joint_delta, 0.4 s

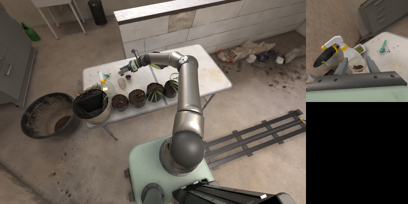R joints 31 87 53 63 20 56 -90, 698 146 786, 7 95 -31, 89 -20 -41, 55. Torso joints 480. Base. Camera -4 129 1475, 48 -15 -86, -31 -95 0

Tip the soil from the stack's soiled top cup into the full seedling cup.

R497452457544536414629498 B500500500
